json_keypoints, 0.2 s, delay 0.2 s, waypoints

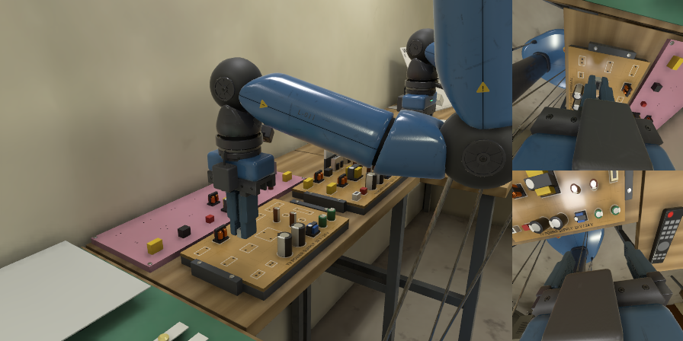R 230 -250 93, 0 0 -100, 0 -100 0, 94. L 325 271 75, 0 0 -100, 100 0 0, 11. Camera -67 723 382, 59 -74 -34, -79 -61 -4
{"right": {"points": [230.3, -250.2, 213.5, 230.3, -193.2, 93.5, 230.3, -307.2, 93.5]}, "left": {"points": [324.5, 271.4, 195.0, 340.4, 271.3, 75.1, 309.7, 271.2, 75.0]}}

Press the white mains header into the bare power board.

{"right": {"points": [230.2, -250.7, 213.2, 230.1, -193.8, 93.2, 230.1, -307.8, 93.2]}, "left": {"points": [287.1, 285.9, 162.8, 300.1, 285.8, 42.8, 274.2, 286.0, 42.8]}}
